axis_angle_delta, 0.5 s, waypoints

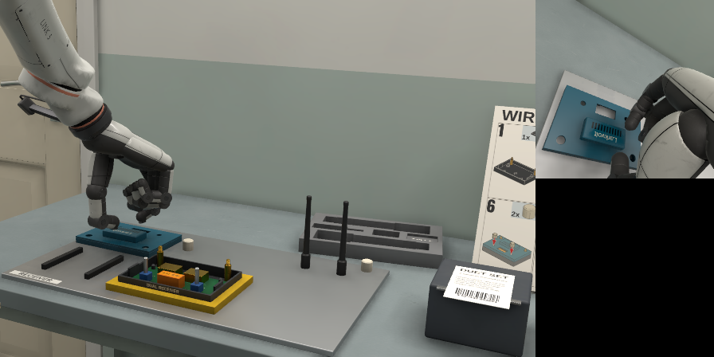R 663 117 46, -2 -3 -100, 90 -44 0, 21, tips 24 37 154, 24 96 157, 9 62 105, -14 57 93, -30 56 84. Base. Camera -298 -369 396, 94 25 -24, 26 -96 4

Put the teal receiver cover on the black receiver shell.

position: 2.1 1.9 -0.6; rotation: 0.07 -0.01 1.00 16.2; gripper: 2.1; thumb: 0.0 0.0 0.0; index: 0.0 0.0 0.0; middle: 0.1 0.0 -0.1; ring: 0.0 0.0 0.0; little: 0.0 0.0 0.0
base: 0.0 0.0 0.0
